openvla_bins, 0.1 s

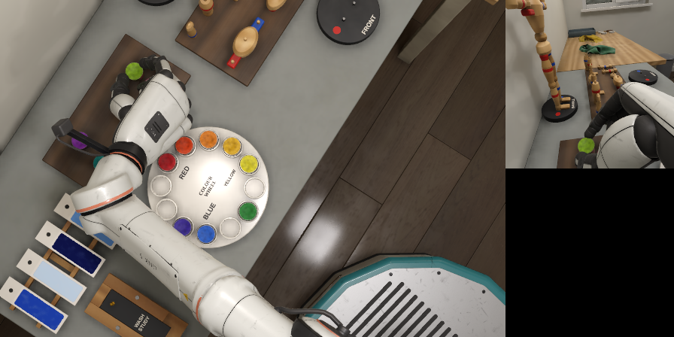R -201 -162 1307, -34 -47 81, 82 -58 1, 10, tips 21 44 176, 22 91 178, 9 61 98, -14 57 88, -30 57 79. Base. Camera 1357, 0 -7 -100

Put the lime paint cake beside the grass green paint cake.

139 139 127 127 128 132 0 128 128 128 128 128 128 128 128 126 128 128 127 128 128 127 128 128 128
